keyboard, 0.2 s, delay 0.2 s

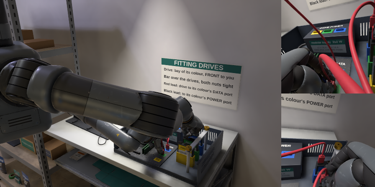R 184 510 886, -19 92 33, 90 3 43, 0, tips 16 41 122, 24 57 127, 6 44 120, -14 43 56. L 74 595 891, 38 92 5, -1 6 -100, 0, tips 16 -43 121, 24 -58 127, 6 -45 121, -14 -42 57. Base. Camera 636, -1 34 94, 100 3 0

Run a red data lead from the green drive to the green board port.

R> r2 L> d1 r3 s1
